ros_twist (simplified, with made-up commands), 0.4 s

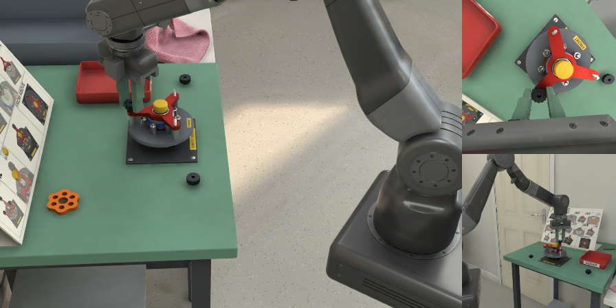R 619 96 940, 0 0 -100, -99 11 0, 25. Base. Camera -82 912 1705, 38 -66 -64, -85 -52 3

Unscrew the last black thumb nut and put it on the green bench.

twist: {linear: {x: -0.001, y: 0.000, z: -0.002}, angular: {x: 0.00, y: 0.00, z: 2.21}}
gripper: {position: 0.020}
cmd_vel: {linear: {x: 0.000, y: 0.000}, angular: {z: 0.000}}
